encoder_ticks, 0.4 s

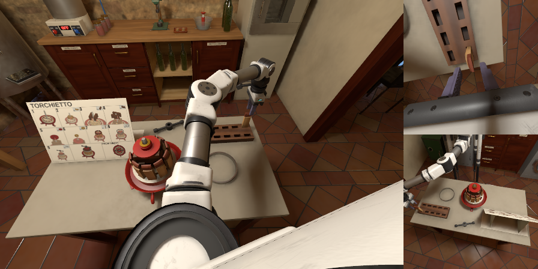R joints 18 96 105 53 77 83 -144, 733 -460 153, 0 2 -100, 97 -26 0, 37. Torso joints 688. Base. Camera 242 -25 694, 60 -21 -77, -33 -95 0
2251,3139,3237,2647,2920,2993,411,37,688,0,0,2048

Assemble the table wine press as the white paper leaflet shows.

2253,3122,3246,2644,2929,2975,411,0,688,0,0,2048
